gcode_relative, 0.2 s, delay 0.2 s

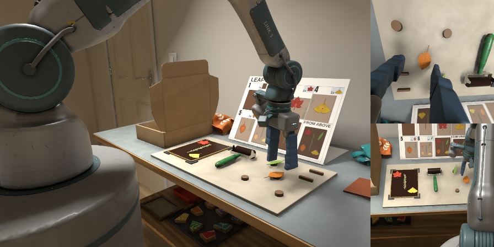R 568 -243 866, 6 9 -99, 55 83 11, 60. Base. Camera -199 -444 1176, 81 54 -25, 54 -84 -6

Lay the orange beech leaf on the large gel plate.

G91 G1 X-0.4 Y1.5 Z-13.0 A0.0 B0.0 C0.0 S44.7
